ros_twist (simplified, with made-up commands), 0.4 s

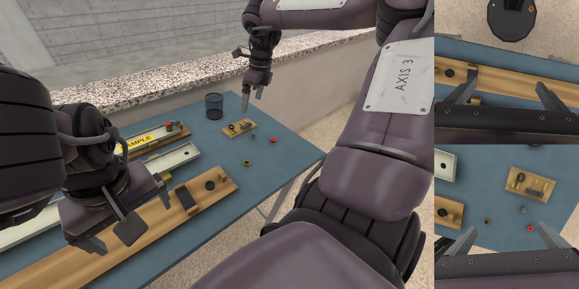R 450 -512 192, 1 5 -100, 26 -96 -5, 110. L 307 -27 200, 0 0 -100, 0 100 0, 110. Base. Camera 117 -57 525, 53 -47 -71, -66 -75 0

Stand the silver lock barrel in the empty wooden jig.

right_twist: {linear: {x: -0.001, y: -0.098, z: -0.061}, angular: {x: -0.09, y: 0.04, z: 0.06}}
right_gripper: {position: 0.110}
left_twist: {linear: {x: -0.001, y: 0.000, z: 0.000}, angular: {x: 0.00, y: 0.00, z: 0.00}}
left_gripper: {position: 0.110}
cmd_vel: {linear: {x: 0.000, y: 0.000}, angular: {z: 0.000}}
